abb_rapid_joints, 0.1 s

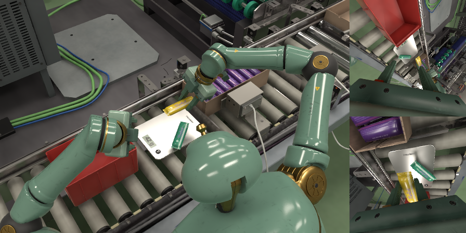R joints -22 134 45 102 -69 63 -73, 601 -216 129, 24 36 -90, -97 1 -26, 33. L joints 113 32 -50 119 -127 111 96, 503 44 250, 39 -52 -76, 56 -52 65, 60. Torso joints 130. Camera -85 308 1031, 54 -38 -75, -58 -82 -1
T_ROB_R: MoveAbsJ [-22.2,133.7,44.5,101.7,-68.6,62.5,-73.5], vmax, fine, tool0;
T_ROB_R: g_MoveTo 33.2;
T_ROB_L: MoveAbsJ [112.7,31.7,-50.1,119.1,-127.4,111.4,96.3], vmax, fine, tool0;
T_ROB_L: g_MoveTo 59.8;
Set_torso [130.3];

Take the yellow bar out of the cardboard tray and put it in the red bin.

T_ROB_R: MoveAbsJ [-22.2,137.4,46.1,105.8,-68.3,56.7,-64.5], vmax, fine, tool0;
T_ROB_R: g_MoveTo 23.4;
T_ROB_L: MoveAbsJ [112.8,26.7,-53.4,113.9,-130.4,113.0,103.4], vmax, fine, tool0;
